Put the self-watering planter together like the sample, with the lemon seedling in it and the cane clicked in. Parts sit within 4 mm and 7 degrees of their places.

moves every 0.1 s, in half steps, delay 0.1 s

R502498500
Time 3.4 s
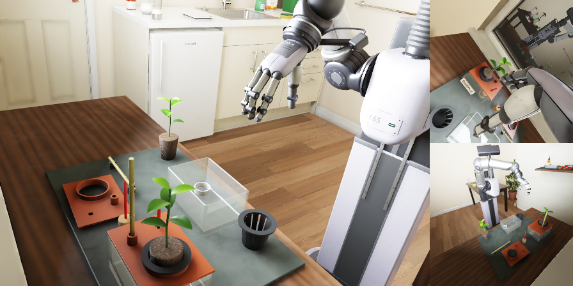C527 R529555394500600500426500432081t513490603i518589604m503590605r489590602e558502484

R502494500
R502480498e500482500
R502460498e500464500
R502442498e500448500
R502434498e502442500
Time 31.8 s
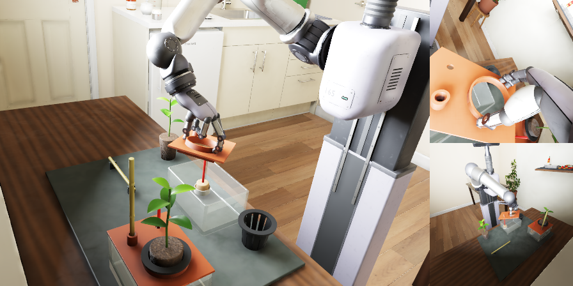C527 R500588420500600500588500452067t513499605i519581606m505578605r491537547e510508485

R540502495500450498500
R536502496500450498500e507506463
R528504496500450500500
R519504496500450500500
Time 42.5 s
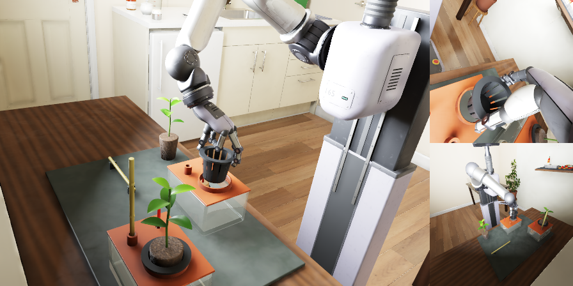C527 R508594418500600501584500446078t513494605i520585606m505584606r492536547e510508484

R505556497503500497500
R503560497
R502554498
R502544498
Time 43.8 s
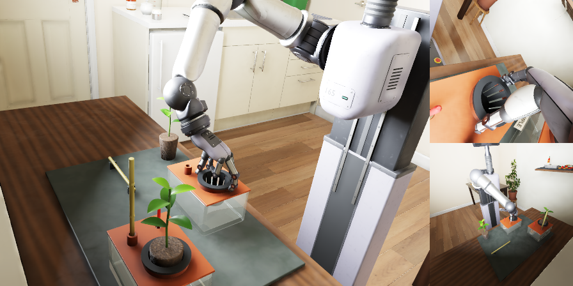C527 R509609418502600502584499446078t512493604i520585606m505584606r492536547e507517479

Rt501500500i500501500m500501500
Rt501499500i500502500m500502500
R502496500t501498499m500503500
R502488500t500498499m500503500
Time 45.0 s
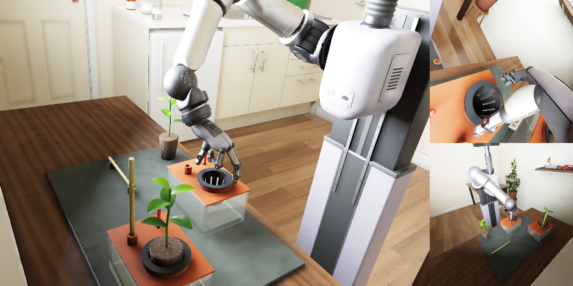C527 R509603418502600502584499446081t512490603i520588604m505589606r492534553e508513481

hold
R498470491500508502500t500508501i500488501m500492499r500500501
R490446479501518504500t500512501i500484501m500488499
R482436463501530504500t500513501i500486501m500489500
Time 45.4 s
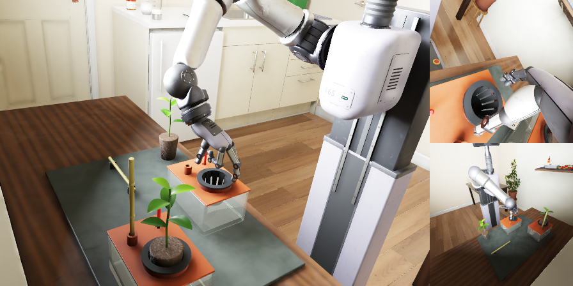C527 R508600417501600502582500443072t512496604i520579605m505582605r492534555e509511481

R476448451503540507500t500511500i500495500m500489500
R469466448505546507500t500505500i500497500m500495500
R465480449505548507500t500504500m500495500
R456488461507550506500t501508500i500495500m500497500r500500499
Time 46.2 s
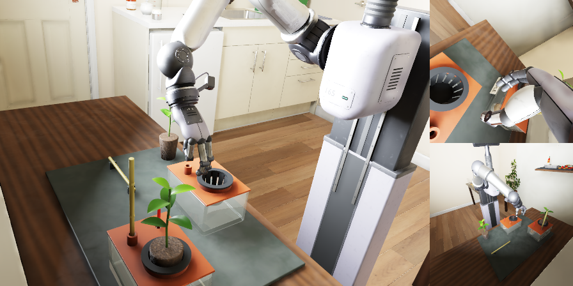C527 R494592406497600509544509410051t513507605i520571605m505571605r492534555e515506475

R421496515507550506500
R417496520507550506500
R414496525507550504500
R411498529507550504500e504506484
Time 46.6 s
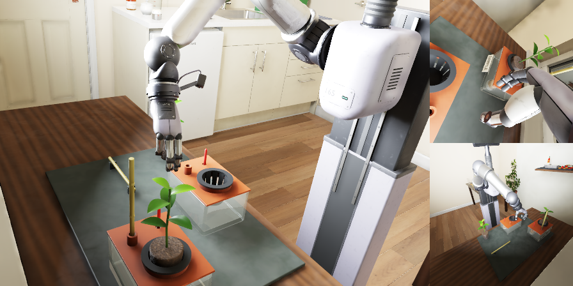C527 R482592409498599513520513403052t513507605i520571605m505571605r492534556e515506474

R410498535510550502500
R408498536510550502500
R407498538510550502500
R409502541508550502500
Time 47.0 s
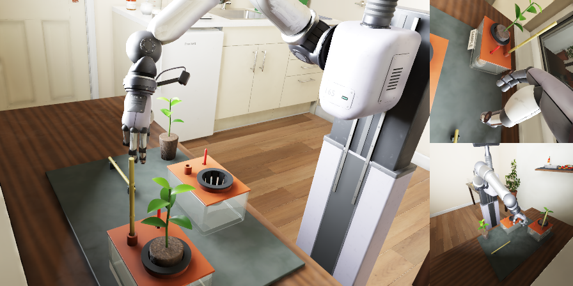C527 R465592415502598519489519402052t513507605i520571605m505571605r492534556e515509471

R412504543508550502500
R416508544508550500500
R419512547508550500500
R425518549509550498500
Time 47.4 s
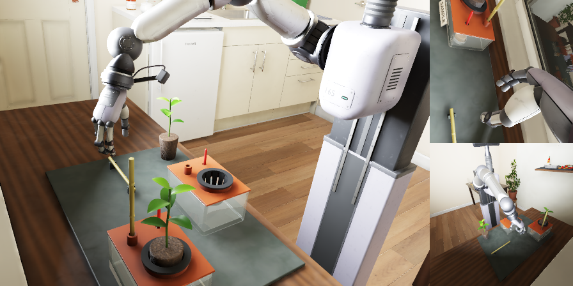C527 R451593422508597522462523410052t513507605i520571605m505571605r492534556e512515469

R431524550509550498500
R441532552509550498500
R452542557509550498500
R469558563509550498500
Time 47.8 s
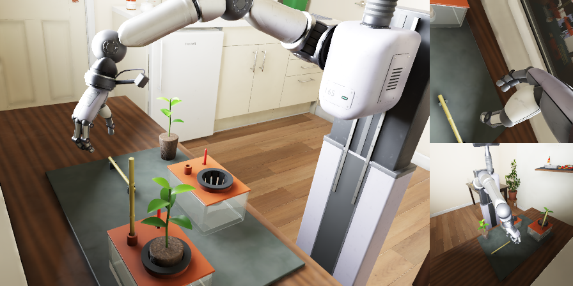C527 R441598431516596523439528426052t513507605i520571605m505571605r492534556e509523468

R488576569507548495500
R504594573507548495500
R514604571505544495500
R516600557505536497500
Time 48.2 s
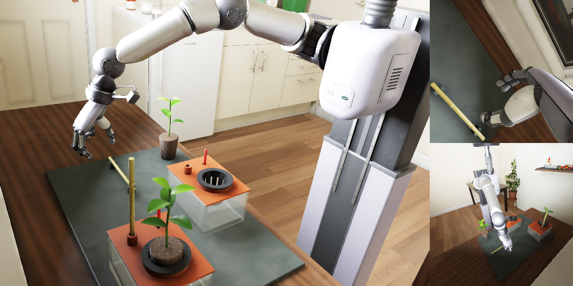C527 R440612442525595521423533445052t513507605i520571605m505571605r492534556e507528468

R513584540504524499500
R510554521502514498500
R508528510
hold
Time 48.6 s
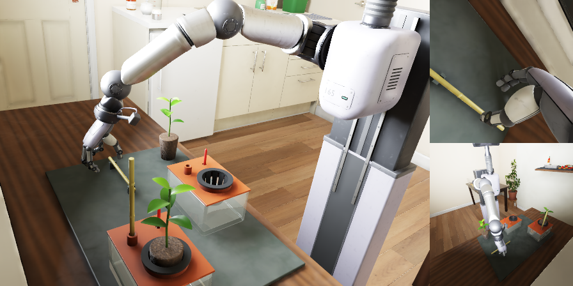C527 R441623447528594520418534454052t513507605i520571605m505571605r492534556e506532468

hold
hold
hold
Ri498488500m498489500r500498505
Ri499492502m497492503r499500507
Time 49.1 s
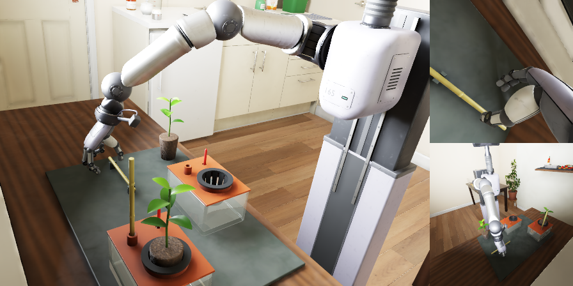C527 R441624447529594520418534455050t513507605i520569605m505569605r492533557e506533468

Ri499483498m499484496r499501507
Ri499483496m500484494r500500507
Ri499483496m501484494r500499505
Ri499485494m501487495r500499505
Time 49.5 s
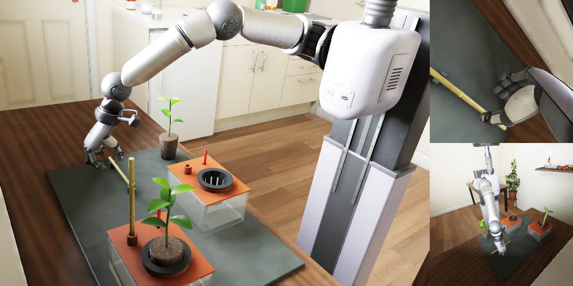C527 R441623447529594520418534455030t513507605i518549603m503550601r491533566e506532468

Ri499486494m501488495r500499505
Ri499489494m500488494r500499505
Rm500492496r500499505
Rr500500505
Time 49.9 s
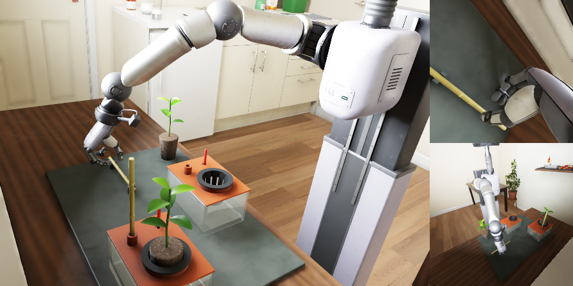C527 R441623447529594520418534455015t513507605i517534596m504536595r491531572e506532468

Ri500499499r500500505
Rr500500505
Rr500500505
Rr500500505
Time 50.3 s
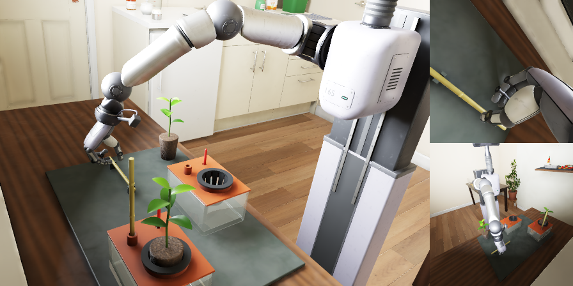C527 R441623447529594520418534455014t513507605i517533595m504535594r491531579e506532468

R506508501r500500501
R511528505r500500501
R516544510r500500501
R518548510
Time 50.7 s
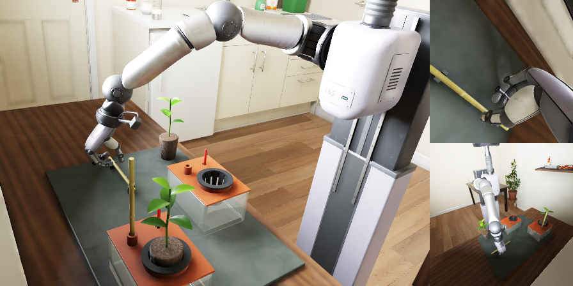C527 R442626448529594520418535455014t513507605i517533595m504535594r491531581e506533468

R514538509
R511522505r500500501
hold
R504502501
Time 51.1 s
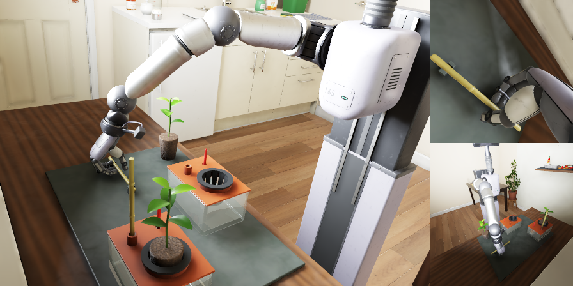C527 R444632449529594520418534455014t513507605i517533595m504535594r491532583e505536469

Rr500501501
hold
Rt498504500
Rr500500501
Rt498504500
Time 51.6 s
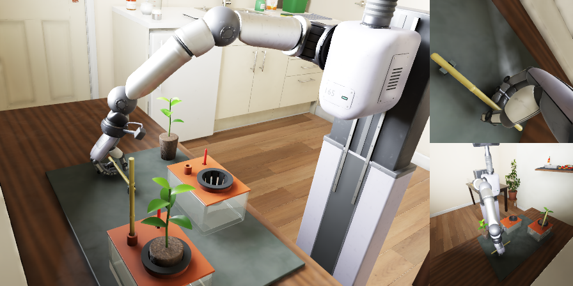C527 R444632449529594520418534455012t511510605i517533595m504535594r491532584e505536469

Rt499503500
Rt500503500r500500501
Rt500503500
Rt500503500
Rt500503500r500500501
Rt500503500
hold
Rt500503500r500501501
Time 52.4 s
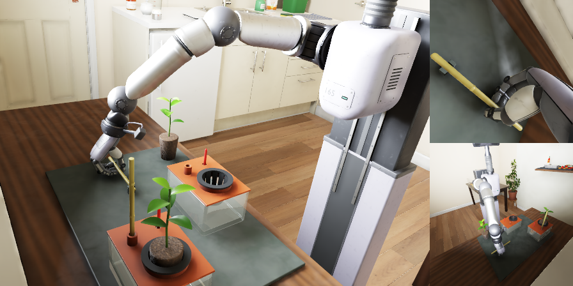C527 R444632449529594520418534455006t511516605i517533595m504535594r491533586e505536469

hold
hold
Rt501502500r500500501
R505478497500498502500i500499500
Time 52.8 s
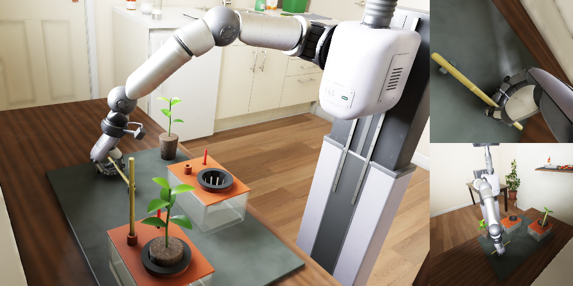C527 R444632449529594520418534455005t511517605i517534595m504535594r491533587e505536469

R507444495502492502500
R512408491505484505500t501502501r500500501
R521384488508472510500t501502500
R526378485511462513500t500503500i499499499
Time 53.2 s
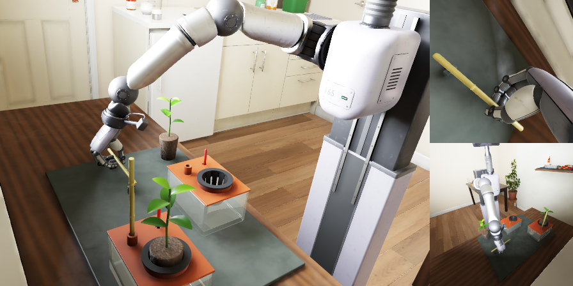C527 R445621448524594523420533449004t511517605i517534596m504535594r491533588e508526469

R531384482513456515500r500501501e549400491
R533396483513454515500i499498499
R533406483511454517500
R535414483510454519500
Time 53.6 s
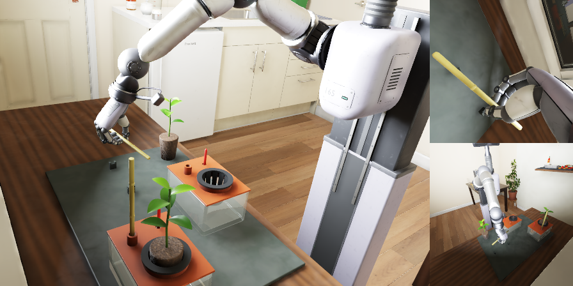C527 R449606446511594533430531435004t511518605i517533596m504535594r491534589e514514468

R535420483508454520500
R535426483507454522500
R534432485507454524500
R536438486504456526500
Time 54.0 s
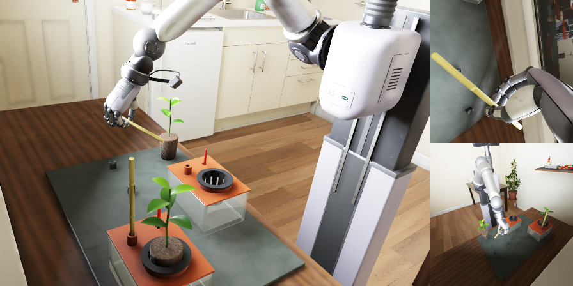C527 R454592443488592537448526419004t511518605i517533596m504535594r491534589e523499471

R536444486504458528500
R538450486502458529500
R538456486502460529500
R538462486499462531500
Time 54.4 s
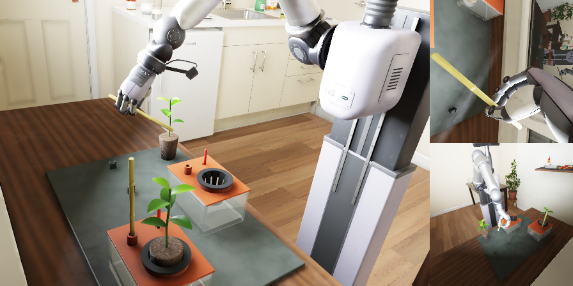C527 R458583441465588533465520409004t511518605i517533596m504535594r491534589e529491477

R538468486497462532500
R536474486494464536500
R538478486493464537500
R538484488492466537500
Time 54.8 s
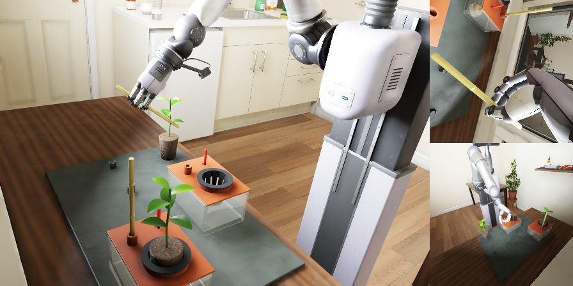C527 R463579439443579522481513403004t511518605i517533596m504535594r491534589e533486483

R538490488491468539500
R536496488489468539500
R536498488489470539500
R538500486487470540500e482508514
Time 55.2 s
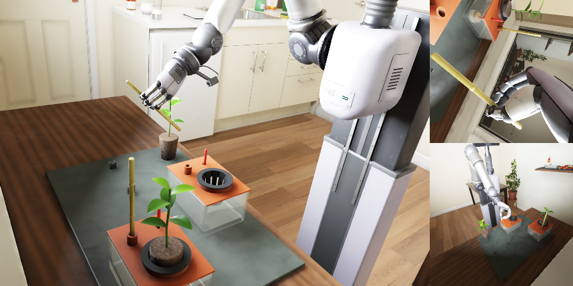C527 R468577436425566506497505400004t511518605i517533596m504535594r491534589e533485487

R538502486487472540500e479512503
R540502485484474542500e475518494
R541500483484478543500e473522482
R546500480483482545500
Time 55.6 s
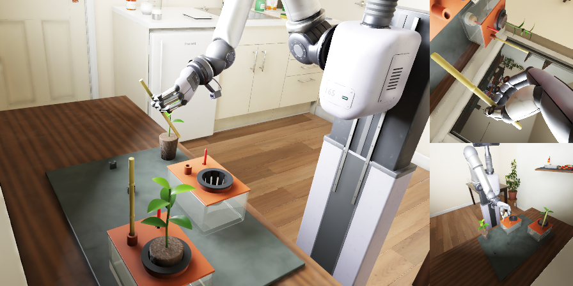C527 R473577434414549491510499401004t511518605i517533596m504535594r491534589e530487488

R550498477483488545500
R553496473483498545500
R557494468486510544500
R559494464489522540500
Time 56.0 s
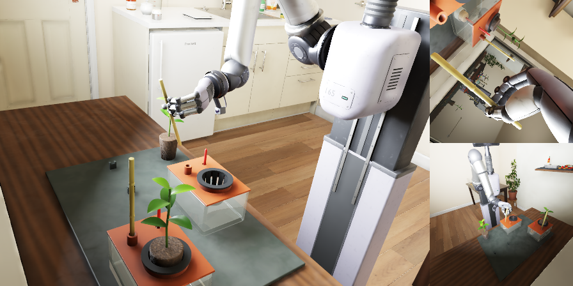C527 R482576429404522483516493402004t511518605i517533596m504535594r491534589e526493477

R560496462492532537500e496550411
R553508467495534532500
R543524475499528524500
R528530484500520516500
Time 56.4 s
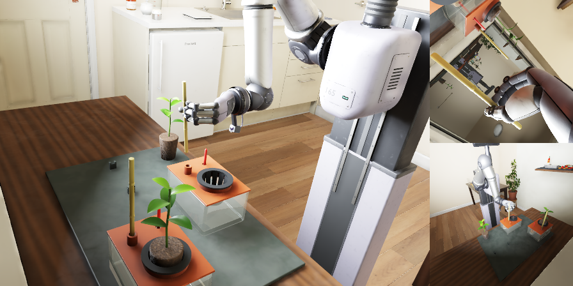C527 R489575425400505497502491400004t511518605i517533596m504535594r491534589e525499467

R516522491
R509510496
hold
hold
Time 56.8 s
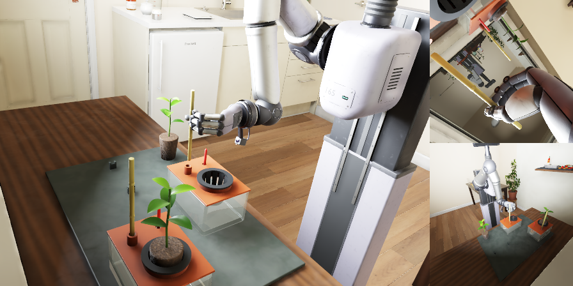C527 R492579424400500504496491400004t511518605i517533596m504535594r491534589e525506459

hold
R502506498498500502500
R502512498497500503500
R502516498497500503500
R502514498
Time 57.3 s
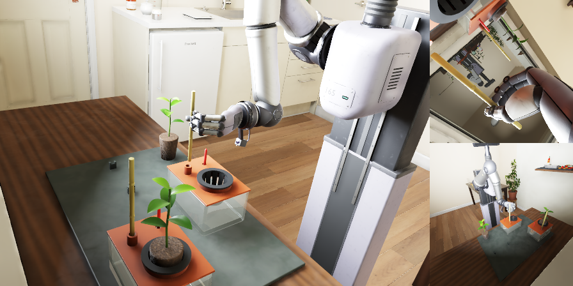C527 R492580423400499504496490401004t511518605i517533596m504535594r491534589e524509457

R502512498
R502512498
R502512498
R502514500
